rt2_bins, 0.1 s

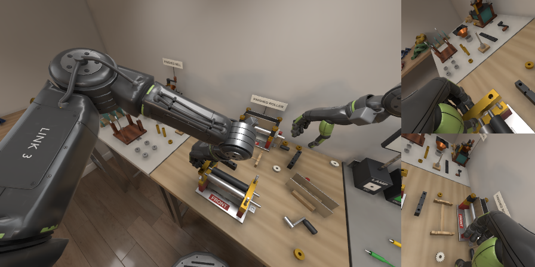R 455 -307 234, 0 0 -100, 87 50 0, 39, tips 15 20 125, 21 74 125, 4 74 125, -13 75 122, -28 77 109. L 400 1 151, 5 -7 -100, -63 -78 2, 13, tips 15 -33 124, 21 -62 125, 4 -60 125, -13 -57 122, -28 -57 109. Base. Camera 106 4 551, 74 6 -67, 8 -100 0

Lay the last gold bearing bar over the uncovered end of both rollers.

0 128 128 128 128 128 128 150 128 128 128 128 128 128 128 128 128 128 128 128 128 128 128 128 128 126 128 128 128 255 128 128 128 128 128 128 128 128 128 128 128 128 128 128 128 128 128 128
